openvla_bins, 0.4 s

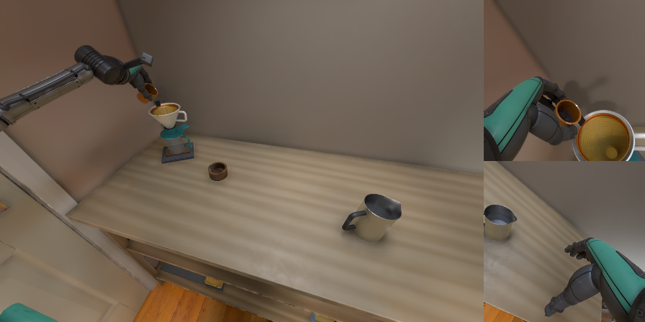R 506 117 217, 4 77 64, 26 -63 73, 96, tips 15 -12 123, 21 106 124, 4 106 125, -13 107 122, -28 104 102. L -329 -250 623, 6 35 94, 25 90 -35, 43, tips 15 -16 124, 21 -73 125, 4 -74 126, -13 -70 122, -28 -70 109. Base. Head 15 33. Camera 478, -4 -77 -64

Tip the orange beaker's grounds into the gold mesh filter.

128 128 128 128 128 128 255 128 128 128 128 128 128 128 128 128 128 128 128 128 128 128 129 129 128 130 122 136 75 128 128 128 128 128 128 128 128 128 128 128 128 128 128 128 128 128 128 128 128
